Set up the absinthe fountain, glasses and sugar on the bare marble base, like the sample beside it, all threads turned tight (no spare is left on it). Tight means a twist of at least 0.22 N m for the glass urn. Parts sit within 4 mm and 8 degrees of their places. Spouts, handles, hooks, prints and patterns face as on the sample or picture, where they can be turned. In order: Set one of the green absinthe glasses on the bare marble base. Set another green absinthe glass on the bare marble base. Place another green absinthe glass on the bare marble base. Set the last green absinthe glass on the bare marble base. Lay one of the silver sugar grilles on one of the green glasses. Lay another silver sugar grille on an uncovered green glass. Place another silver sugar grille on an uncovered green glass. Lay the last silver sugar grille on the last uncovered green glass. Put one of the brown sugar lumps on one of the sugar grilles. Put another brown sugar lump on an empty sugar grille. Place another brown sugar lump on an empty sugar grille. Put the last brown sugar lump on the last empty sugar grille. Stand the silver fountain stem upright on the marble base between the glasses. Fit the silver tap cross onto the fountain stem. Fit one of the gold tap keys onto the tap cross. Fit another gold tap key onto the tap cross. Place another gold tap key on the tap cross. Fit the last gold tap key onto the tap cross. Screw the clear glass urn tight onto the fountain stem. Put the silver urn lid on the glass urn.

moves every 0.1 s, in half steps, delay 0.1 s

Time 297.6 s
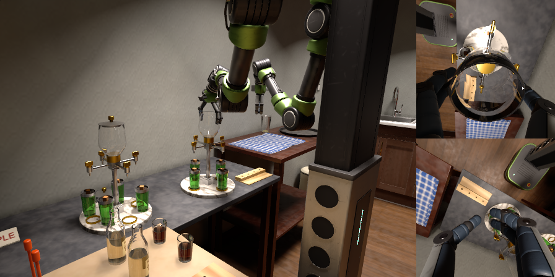C513 R568552623500600500484500401015t500484645i512516647m488515647e596548544 L503561604500600501421500561100t500559645i512442647m488442646e524525508

L499498497500486500500
hold
L500498496500498500500
L500498496
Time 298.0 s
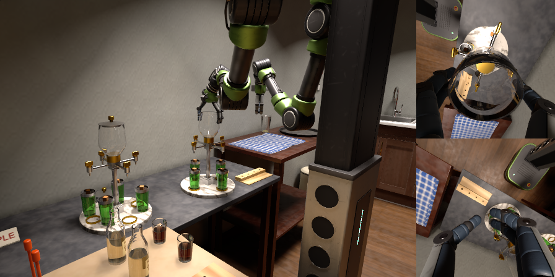C513 R568552623500600500484500401015t500484645i512516647m488515647e596548544 L503561604500600501415499552100t500559645i512443646m488442646e525523510

hold
Lt500496500i500503500m500503500
Lt500493500i500506500m500506500
hold
Lt500499501i500501501m500506501
Lt500488501i500509501m500508501
Lt500473499i500520500m500518500
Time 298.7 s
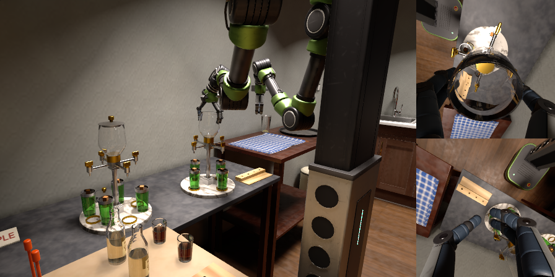C513 R568552623500600500484500401015t500484645i512516647m488515647e596548544 L503561604500600501414499552095t500557645i512445646m488446646e525523510

Lt500459495i500530499m500529499
L502498496500508500500t500459494i500531498m500530498
L502498496500518500500i500532497m500532497
L500498496500528500500i500533497
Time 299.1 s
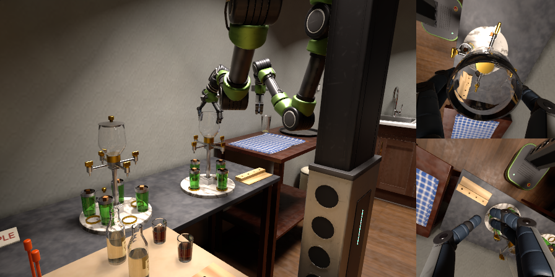C513 R568552623500600500484500401015t500484645i512516647m488515647e596548544 L503561604500600501415499553091t500554645i512446647m488446646e525524510

L500498496500532500500
L500498496500526500500
hold
hold
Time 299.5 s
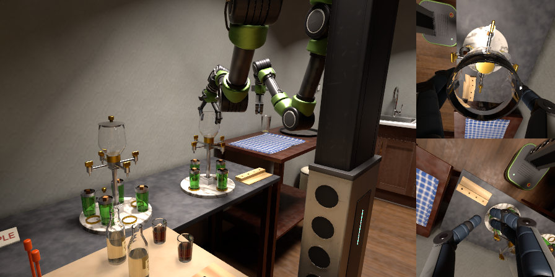C513 R568552623500600500484500401015t500484645i512516647m488515647e596548544 L503561604500600500425499566090t500554645i512446647m488446646e524525508

hold
hold
L500498496500512500500
L500498496500522500500
L500498496500532500500
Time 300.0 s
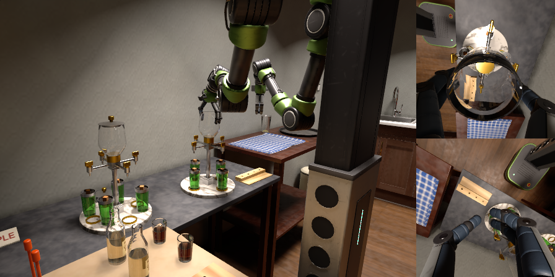C513 R568552623500600500484500401015t500484645i512516647m488515647e596548544 L503561604500600500426499568090t500554645i512446647m488446646e524525508

L500498496502532501500
L500498496502524501500
hold
hold
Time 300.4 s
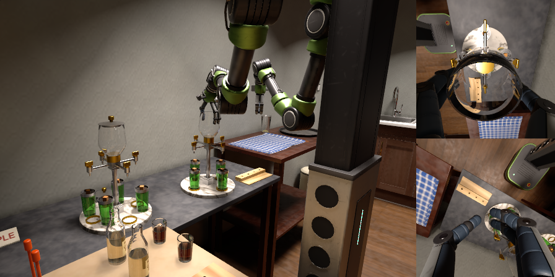C513 R568552623500600500484500401015t500484645i512516647m488515647e596548544 L503561604499600501438499579090t500554645i512446647m488446646e523527506

hold
hold
L501498498500512500500
L501498498500522500500
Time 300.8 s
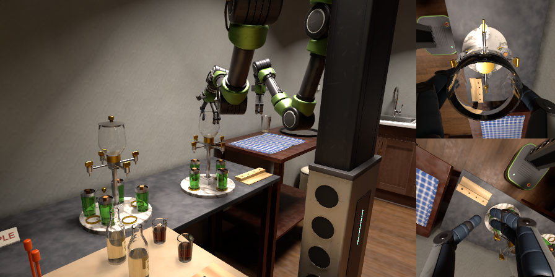C513 R568552623500600500484500401015t500484645i512516647m488515647e596548544 L503561604500600501440499580090t500554645i512446647m488446646e523527506

L500498496500530500500
L500498496502532501500
L500498496502524501500
hold
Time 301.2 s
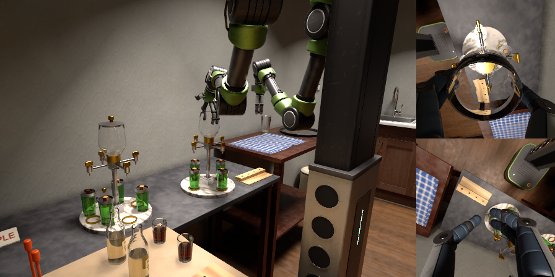C513 R568552623500600500484500401015t500484645i512516647m488515647e596548544 L503561604500600500451499587090t500554645i512446647m488446646e522528505

hold
hold
hold
L500498496500496500500t500470497i500525499m500524499
L500498496500492500500t500490501i500508501m500508501
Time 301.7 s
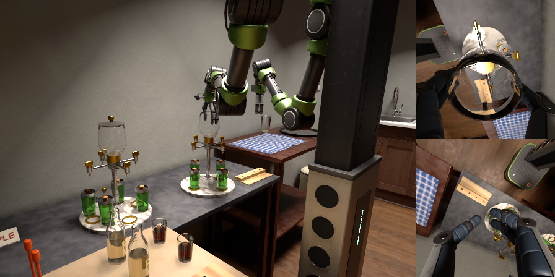C513 R568552623500600500484500401015t500484645i512516647m488515647e596548544 L503561604500600501457499590090t500554645i512446647m488446646e522528505

L500498496500486500500t500501500i500499500m500499500
L500498496500476500500t500502500i500498500m500498500
L500498496500440500500t500502500i500497500m500497500
L502498496500402500500t500503500i500496500m500496500
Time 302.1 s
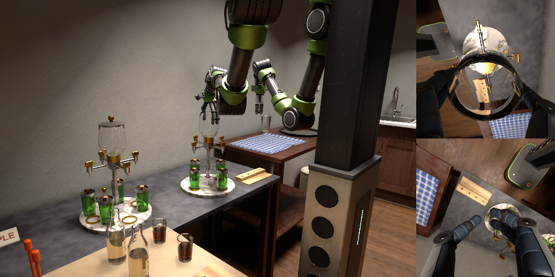C513 R568552623500600500484500401015t500484645i512516647m488515647e596548544 L503561604500600500449500586096t500557644i512444647m488444646e522528505

L502498496500370500500m500497500
L501498498499356502500i500499500m500499500
L500498500501350503500i500501500
L500496500501350503500
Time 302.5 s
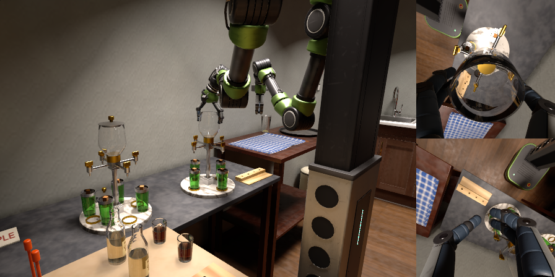C513 R568552623500600500484500401015t500484645i512516647m488515647e596548544 L503562604501600499406501534101t500560644i512441647m488441647e525522512

L498494499501354503500
L497496497499362502500i500501500
L496494494499394502500t500499500
L497494492499436502500
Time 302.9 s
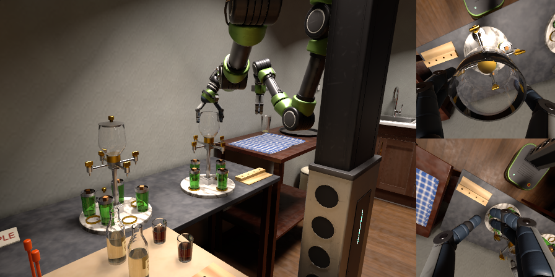C513 R568552623500600500484500401015t500484645i512516647m488515647e596548544 L503562605501600500410501457101t500560644i512442647m488441647e525506524

L499496491499470502500
Lt500501500
Lt500500501
Lm500501500
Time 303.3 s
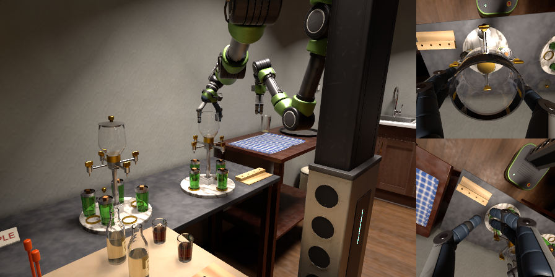C513 R568552623500600500484500401015t500484645i512516647m488515647e596548544 L503561605500600500420500440101t500560644i512442647m488441647e523496529

Lt500499501
L500498496500512500500t500494500i500505500m500505500
L500498496500548500500m500505500
L502498496501588498500t500499500i500505500m500505500
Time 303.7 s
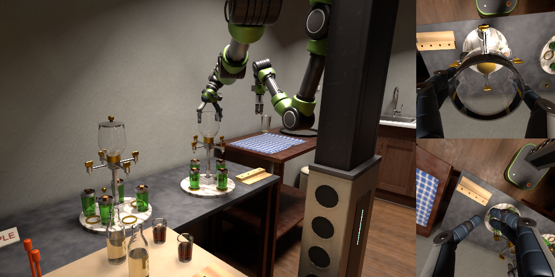C513 R568552623500600500484500401015t500484645i512516647m488515647e596548544 L503561605500600499418499442096t500557645i512444647m488444646e523496529

L500498494500616500500t500492501i500506501m500506501
L501498492500630500500t500476500i500516501m500516501
L499498493500634500500t500462496i500526499m500525499
L499498493500636500500t500460495i500529498m500529498
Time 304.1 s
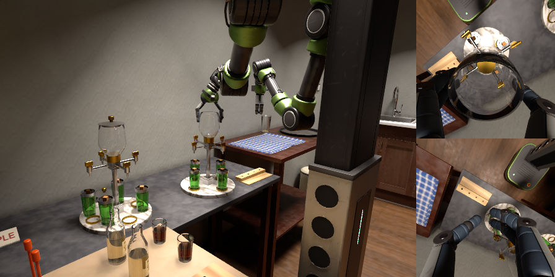C513 R568552623500600500484500401015t500484645i512516647m488515647e596548544 L503561605501600499400501499091t500555645i512446647m488447647e525512520

L498498495502638501500i500531498m500530498
L500498496502638501500t500465496i500529498m500528498
L500498496502636501500t500468497i500526499m500525499
L498498495502626501500t500470498i500524499m500523499
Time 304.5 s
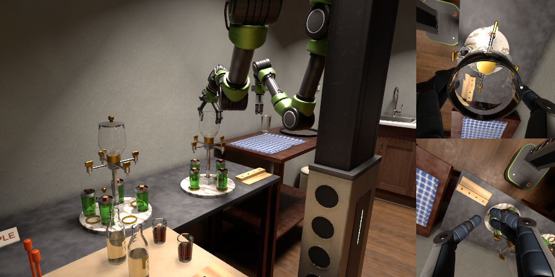C513 R568552623500600500484500401015t500484645i512516647m488515647e596548544 L503561604500600499427501568090t500554645i512446647m488447647e524524510

L497498497502590501500t500472498i500523499m500522499
Lt500473498i500522499m500521499
Lt500474499
Lm500521500
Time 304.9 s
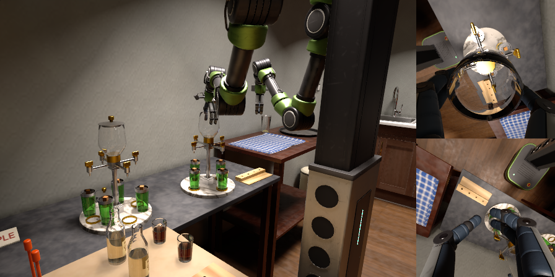C513 R568552623500600500484500401015t500484645i512516647m488515647e596548544 L503561604499600499467501594091t500554645i512446646m488446646e521528505

Lt500475499i500521500m500520500
Lt500477499i500520500m500519500
Lt500489501i500509501m500509501
L500498496500494500500t500501500i500499500m500499500
L500498496503490499500t500502500i500499500m500499500
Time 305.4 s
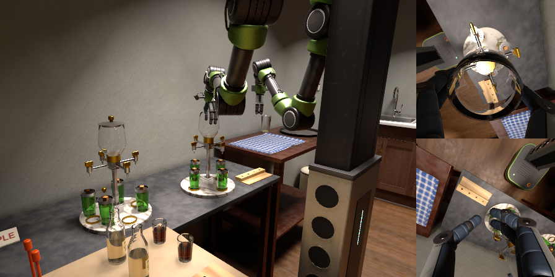C513 R568552623500600500484500401015t500484645i512516647m488515647e596548544 L503561604499600499468501595091t500554645i512445646m488446646e521528505

L500498496503488499500t500503500i500498500m500498500
L500498496503468499500t500503500i500497500m500497500
L500498496503438499500i500497500m500497500
L502498496502410501500i500499500m500499500
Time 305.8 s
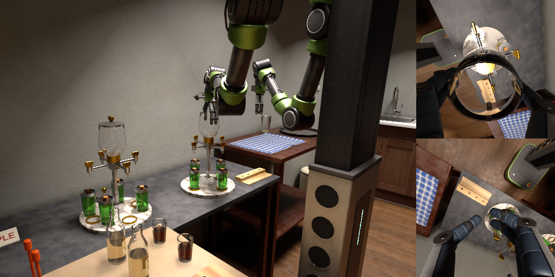C513 R568552623500600500484500401015t500484645i512516647m488515647e596548544 L503561604500600500463500593096t500557645i512443647m488444646e521528505

L501498498502396501500
L501498498501410503500t500501500
L500496500501442503500
L499498497
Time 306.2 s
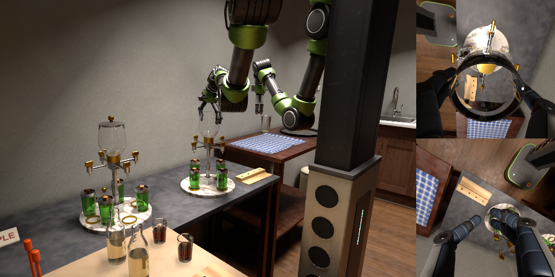C513 R568552623500600500484500401015t500484645i512516647m488515647e596548544 L503562604501600500425500567100t500559645i512442647m488442647e524525509

hold
hold
Lt500499500
Lt500493500i500505500m500505500
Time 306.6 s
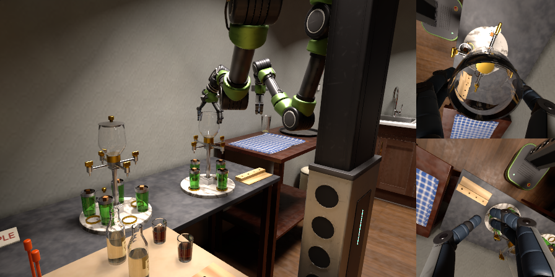C513 R568552623500600500484500401015t500484645i512516647m488515647e596548544 L503561604499600500414499552100t500560645i512442647m488442647e525523510

hold
Lt500497500i500505500m500505500
Lt500491501i500506501m500506501
Lt500476500i500516501m500517501
Lt500462496i500527499m500527499
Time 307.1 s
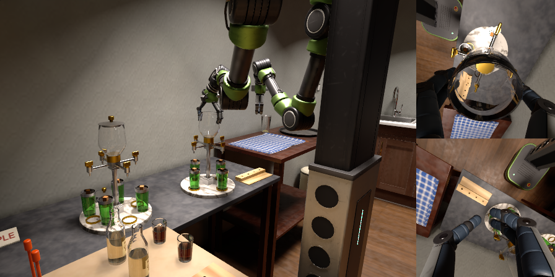C513 R568552623500600500484500401015t500484645i512516647m488515647e596548544 L503561604499600500415499552094t500556645i512445646m488445646e525523510

L500498496501502498500t500460494i500530498m500530498
L502498496501512498500t500460494i500532498m500532498
L502498496500522500500
L502498496500530500500
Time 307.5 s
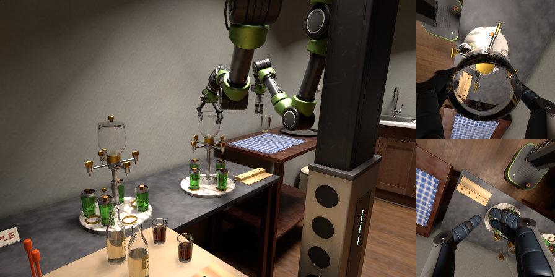C513 R568552623500600500484500401015t500484645i512516647m488515647e596548544 L503561604500600501415500553090t500553645i512445647m488445647e524524510

L500498496500532500500
hold
hold
hold
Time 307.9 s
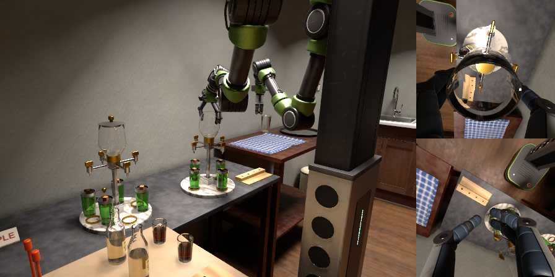C513 R568552623500600500484500401015t500484645i512516647m488515647e596548544 L503561604500600501425499566090t500553645i512445647m488445647e524525508

L502498496500502500500
hold
hold
L502498496500502500500
L502498496500512500500
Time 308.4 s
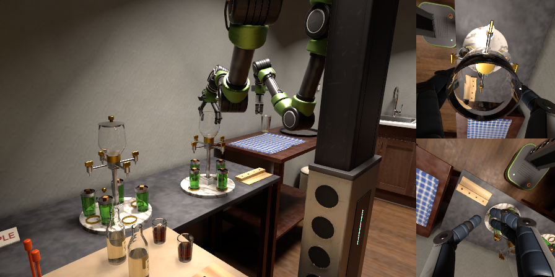C513 R568552623500600500484500401015t500484645i512516647m488515647e596548544 L503561604500600500426499567090t500553645i512445647m488445647e524525508

L500498496500522500500
L500498496500530500500
L500498496500530500500
L499498497500524500500
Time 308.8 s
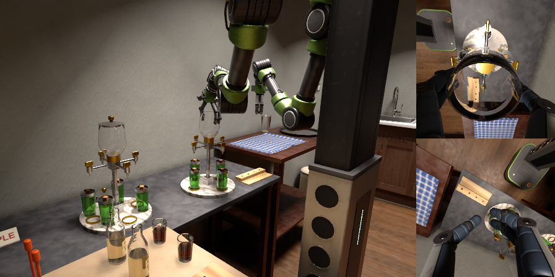C513 R568552623500600500484500401015t500484645i512516647m488515647e596548544 L503561604499600500432499574090t500553645i512445647m488446647e523526507

hold
hold
hold
hold
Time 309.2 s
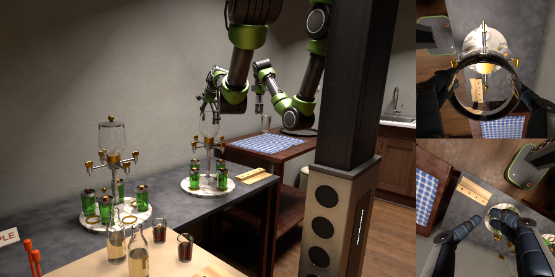C513 R568552623500600500484500401015t500484645i512516647m488515647e596548544 L503561605500600500440499580090t500553645i512445647m488445647e523527506

L502498496500510500500
L502498496500522500500
L502498496500530500500
L500498496500532500500
L500498496500524500500
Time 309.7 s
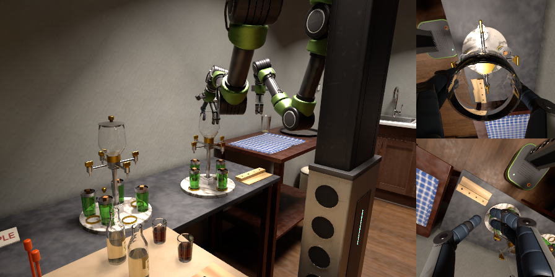C513 R568552623500600500484500401015t500484645i512516647m488515647e596548544 L503561605499600500448500585090t500553645i512445647m488445647e522527506

hold
hold
hold
hold
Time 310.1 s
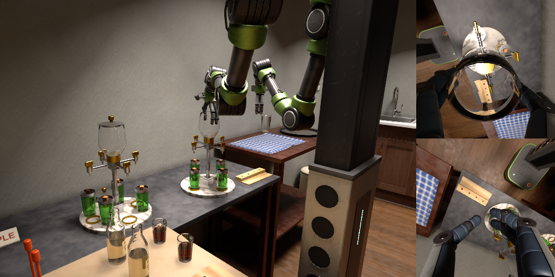C513 R568552623500600500484500401015t500484645i512516647m488515647e596548544 L503561605499600500457500590090t500553645i512445647m488445647e522528505

L500498496501496498500t500470497i500525499m500525499
L500498496501492498500t500490501i500508501m500508501
L502498496501486498500t500501500i500499500m500499500
L502498496498476499500t500502500i500498500m500498500
L502498496498440499500t500502500i500497500m500497500
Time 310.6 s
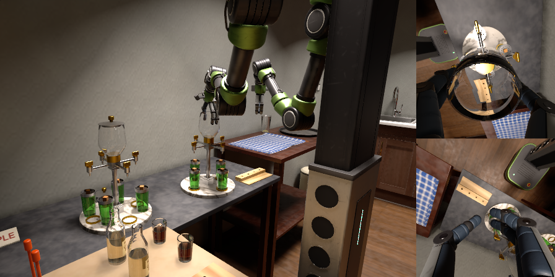C513 R568552623500600500484500401015t500484645i512516647m488515647e596548544 L503561604500600500454500589093t500555645i512444647m488445647e522528505

L502498496498400499500t500503500i500496500m500496500
L502498496500370500500i500497500m500498500
L501498498502356501500i500501500m500501500
L499498497501350503500m500501500
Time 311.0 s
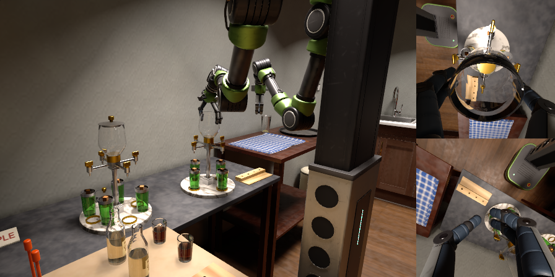C513 R568552623500600500484500401015t500484645i512516647m488515647e596548544 L503562604501600499427502568100t500558645i512441647m488441647e524524509

L499496497501348503500m500501500
L499496497499350502500
L499496497499358502500
L498494495498396504500
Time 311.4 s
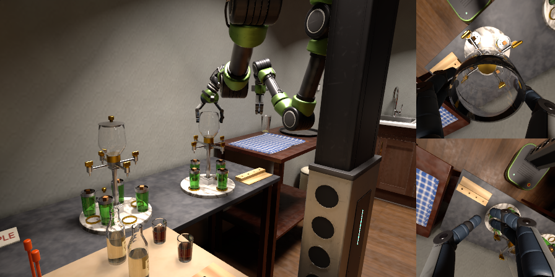C513 R568552623500600500484500401015t500484645i512516647m488515647e596548544 L503562605502600501402502483100t500559645i512442647m488442647e525511520

L497494492498438504500
hold
hold
hold
